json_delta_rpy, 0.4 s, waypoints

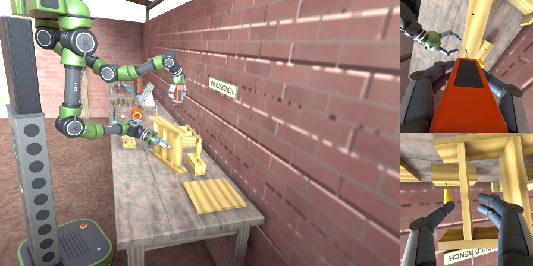R 536 -285 172, 86 -10 -50, 11 99 0, 41, tips 0 -30 145, 12 29 147, -12 28 147. L 592 -290 455, 0 1 -100, 100 -1 0, 35, tips 0 27 144, 12 -26 146, -12 -26 146. Base. Camera -316 -1448 745, 66 69 -31, 74 -67 8

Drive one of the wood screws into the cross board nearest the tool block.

{"right": {"position": {"x": 6.2, "y": -0.7, "z": -2.9}, "thumb": {"thumb_x": 0.0, "thumb_y": -0.1, "thumb_z": 0.0}, "index": {"index_x": 0.0, "index_y": 0.1, "index_z": -0.1}, "middle": {"middle_x": 0.0, "middle_y": 0.8, "middle_z": -0.1}}, "left": {"position": {"x": -1.6, "y": -0.9, "z": -2.9}, "grip": 0.16, "thumb": {"thumb_x": 0.0, "thumb_y": -31.2, "thumb_z": -13.1}, "index": {"index_x": 0.0, "index_y": 26.7, "index_z": -10.7}, "middle": {"middle_x": 0.0, "middle_y": 27.7, "middle_z": -10.8}}}
